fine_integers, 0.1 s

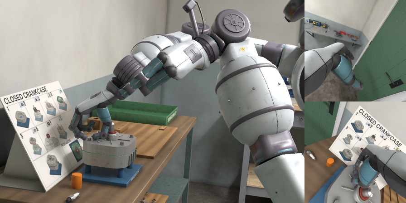R 781 134 982, 0 0 -100, 98 22 0, 5, tips 24 40 133, 27 76 136, 9 54 93. L 532 588 1233, 79 5 -61, 9 -100 4, 68, tips 21 2 153, 21 -118 155, 9 -54 93. Base. Camera 272 1553 1380, 21 -96 -17, -97 -23 7
78147,13411,98167,19616,24509,-53,514,2409,3964,13346,2653,7598,13559,884,5437,9291,53182,58779,123258,-28081,-1459,-13898,6810,2117,245,15338,2109,-11820,15451,883,-5390,9289,0,0,0

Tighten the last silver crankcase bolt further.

78213,13496,98091,19795,24509,42,19,2409,4302,13346,2751,7111,13558,881,5440,9304,53190,58923,123162,-28084,-1475,-13892,6782,2117,153,15337,2115,-11784,15424,882,-5388,9297,4,-3,-1
